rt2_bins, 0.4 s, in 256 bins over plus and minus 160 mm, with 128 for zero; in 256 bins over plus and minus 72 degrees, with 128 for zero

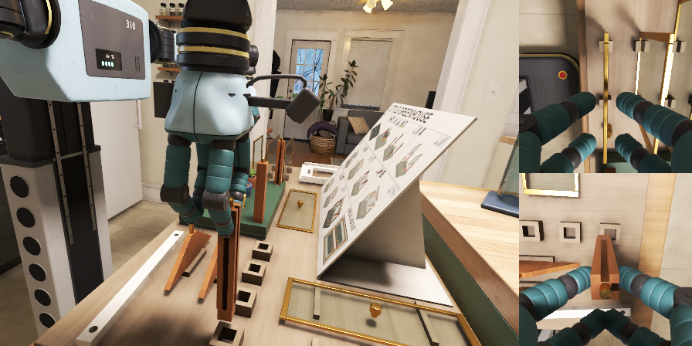R 498 -364 170, 0 0 -100, 4 -100 0, 11, tips 18 -14 129, 19 13 130, -19 5 127, -19 -5 127. L 344 285 160, 3 0 -100, 100 0 3, 14, tips 19 15 131, 19 -15 131, -19 -15 131, -19 15 131. Base. Camera 591 -596 295, -19 93 -30, 97 22 7

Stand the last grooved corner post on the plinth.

0 88 188 162 127 128 181 255 128 127 129 128 128 128 128 129 129 128 127 129 128 128 128 128 128 128 222 128 128 128 128 128 128 128 128 128 128 128 128 128 128 128
